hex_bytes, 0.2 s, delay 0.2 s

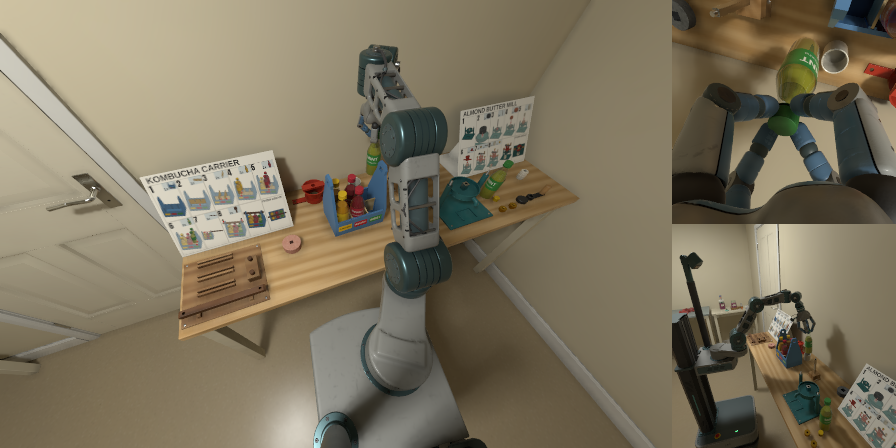R 146 446 743, 13 93 33, -96 4 27, 22, tips 0 -20 155, 22 0 156, 0 21 156, -22 0 156. Base. Camera 733, 0 80 60, 100 0 0

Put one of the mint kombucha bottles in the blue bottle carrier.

8AD8C57D784D8158A4F41800800800800800800800800800800800800800800800
